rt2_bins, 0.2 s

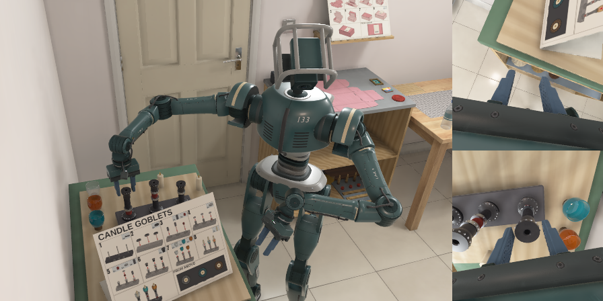R 483 -482 1027, -1 0 -100, 83 -56 -1, 47. L 456 73 975, 40 -30 -86, -59 -81 1, 42. Base. Camera 1506 424 2115, -75 -36 -56, -45 89 3

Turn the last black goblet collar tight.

0 128 128 128 127 128 208 146 128 128 128 128 128 128 159 128 128 128
